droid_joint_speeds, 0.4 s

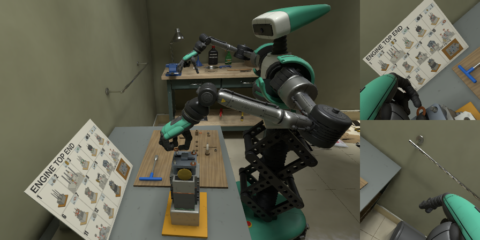R joints 93 68 -67 113 77 -78 35, 507 -245 321, 0 1 -100, 98 17 1, 96, tips 15 -13 123, 23 104 125, 6 106 125, -10 40 66, -22 39 59. L joints 129 105 -108 103 82 -72 5, 410 544 259, -4 0 -100, -99 -11 4, 5, tips 17 -32 106, 19 -60 108, 7 -44 64, -10 -42 58, -21 -41 52. Torso joints 279. Base. Camera 266 1081 646, 21 -87 -44, -98 -21 -4

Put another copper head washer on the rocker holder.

[0.00, 0.00, 0.00, 0.00, 0.00, 0.00, 0.00, 0.00, 0.000, 0.000, 0.000, 0.000, 0.000, 0.000, 0.000, 0.000, 0.000, 0.000, 0.000, 0.000, 0.000, 0.000, 0.000, -0.03, 0.09, 0.00, 0.18, -0.05, 0.09, 0.12, 0.97, 0.000, 0.000, 0.000, 0.000, 0.000, 0.000, 0.000, -0.002, 0.003, 0.000, 0.000, 0.000, 0.000, 0.000, 0.000, 0.000, 0.000, 0.000, 0.000]
